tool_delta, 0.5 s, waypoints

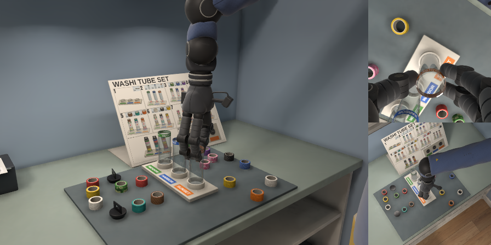R 38 316 780, -2 100 -1, -45 -2 -89, 30, tips 0 -27 176, 15 24 178, -15 26 178. Base. Camera 442, 0 29 96, 100 -1 0

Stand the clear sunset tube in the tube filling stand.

R500500498502501500515t500492500i500510500m500507500 B500501500
